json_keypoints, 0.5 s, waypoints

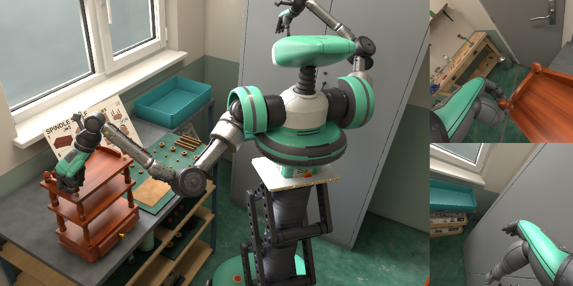R 556 -169 570, 0 0 -100, 100 0 0, 96, tips 15 -12 123, 21 106 124, 4 106 125, -13 107 122, -28 104 102. L -64 776 361, 3 -6 -100, 41 -91 7, 15, tips 15 -31 124, 24 -62 125, 6 -60 125, -10 -42 56, -22 -42 51. Base. Camera -981 619 1112, 79 -24 -57, -27 -96 3
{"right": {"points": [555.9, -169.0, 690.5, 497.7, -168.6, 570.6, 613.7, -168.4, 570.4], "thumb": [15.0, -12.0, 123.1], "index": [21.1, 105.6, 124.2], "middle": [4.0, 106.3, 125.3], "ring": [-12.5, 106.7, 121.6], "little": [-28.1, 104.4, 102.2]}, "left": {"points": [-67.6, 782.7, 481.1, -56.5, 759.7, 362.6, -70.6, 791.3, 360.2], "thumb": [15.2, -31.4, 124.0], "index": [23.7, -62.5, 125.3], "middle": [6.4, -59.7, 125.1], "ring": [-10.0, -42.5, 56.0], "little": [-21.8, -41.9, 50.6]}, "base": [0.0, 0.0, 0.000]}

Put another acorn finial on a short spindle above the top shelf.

{"right": {"points": [556.0, -169.2, 690.4, 497.7, -168.8, 570.6, 613.7, -168.6, 570.3]}, "left": {"points": [-67.5, 782.8, 468.1, -59.2, 766.4, 349.1, -67.4, 784.8, 347.7], "thumb": [15.7, -39.4, 121.5], "index": [22.8, -59.1, 124.0], "middle": [6.3, -56.4, 123.9], "ring": [-10.1, -42.7, 56.0], "little": [-21.0, -41.1, 51.0]}}
